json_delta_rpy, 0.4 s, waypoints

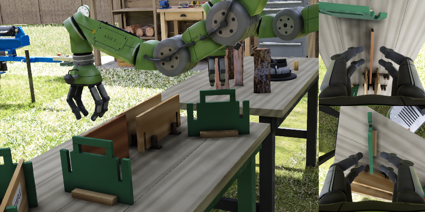R 500 -235 211, 0 0 -100, -59 81 0, 39, tips 18 -28 146, 18 27 146, -18 27 146, -18 -27 146. L 606 296 211, 0 -1 -100, 98 22 0, 35, tips 18 26 147, 18 -26 146, -18 -26 146, -18 26 146. Base. Camera -401 1189 583, 62 -74 -26, -78 -62 -6

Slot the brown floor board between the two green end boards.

{"right": {"position": {"x": -0.5, "y": -6.2, "z": -1.3}, "rotation": {"roll": 0.5, "pitch": 0.0, "yaw": 0.0}, "thumb": {"thumb_x": 0.0, "thumb_y": 0.0, "thumb_z": 0.1}, "index": {"index_x": 0.0, "index_y": 0.6, "index_z": -0.2}, "middle": {"middle_x": 0.0, "middle_y": 0.6, "middle_z": -0.2}, "ring": {"ring_x": 0.0, "ring_y": -0.6, "ring_z": -0.2}}, "left": {"position": {"x": -0.6, "y": -6.3, "z": 2.4}, "rotation": {"roll": 0.4, "pitch": 0.0, "yaw": 0.0}, "thumb": {"thumb_x": 0.0, "thumb_y": 0.2, "thumb_z": 0.0}, "index": {"index_x": 0.0, "index_y": 0.0, "index_z": -0.3}, "middle": {"middle_x": 0.0, "middle_y": 0.0, "middle_z": -0.3}, "ring": {"ring_x": 0.0, "ring_y": 0.0, "ring_z": -0.3}}, "base": {"forward": -0.2, "left": -1.8, "turn_left": 0.0}}
